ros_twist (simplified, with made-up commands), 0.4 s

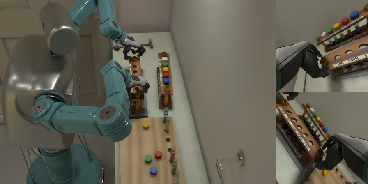R 445 -62 115, 4 1 -100, 95 29 4, 15, tips 17 25 106, 17 68 108, 7 43 74. L 448 190 117, 4 1 -100, -96 -29 -4, 15, tips 17 -26 106, 17 -68 107, 6 -43 74. Base. Camera 367 -965 1066, 6 70 -72, 100 -8 0

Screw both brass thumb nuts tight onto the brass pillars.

right_twist: {linear: {x: 0.002, y: 0.000, z: -0.007}, angular: {x: 0.00, y: 0.00, z: -0.02}}
right_gripper: {position: 0.010}
right_thumb: {thumb_x: 0.000, thumb_y: 0.006, thumb_z: 0.001}
right_index: {index_x: 0.000, index_y: -0.009, index_z: 0.000}
right_middle: {middle_x: 0.000, middle_y: 0.000, middle_z: 0.000}
left_twist: {linear: {x: 0.000, y: 0.003, z: -0.009}, angular: {x: 0.02, y: 0.02, z: -0.02}}
left_gripper: {position: 0.008}
left_thumb: {thumb_x: 0.003, thumb_y: -0.013, thumb_z: 0.000}
left_index: {index_x: 0.004, index_y: 0.013, index_z: 0.000}
left_middle: {middle_x: 0.000, middle_y: 0.000, middle_z: 0.000}
cmd_vel: {linear: {x: 0.000, y: 0.000}, angular: {z: 0.000}}
